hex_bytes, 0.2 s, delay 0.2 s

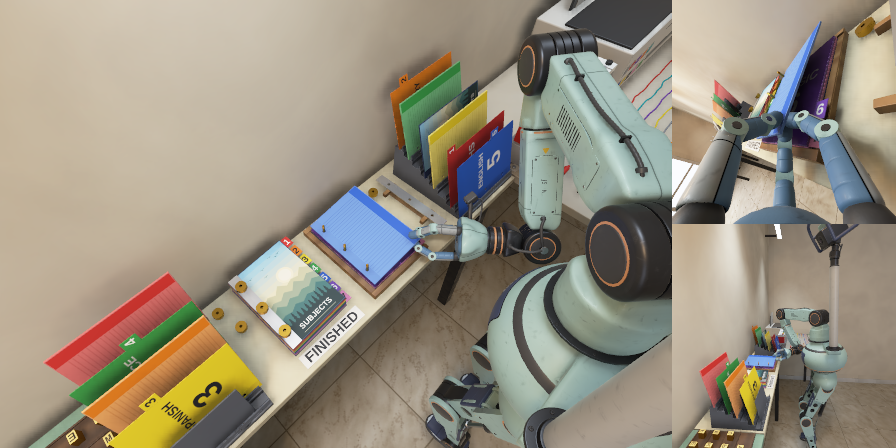R 125 749 475, -99 8 14, 9 99 11, 0, tips 0 -9 146, 5 4 145, -5 4 145. Base. Camera 803, -5 82 57, 100 6 0

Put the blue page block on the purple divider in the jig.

800800800800800800FFF80070D88A9158A78CF6FC8A18CF800800800
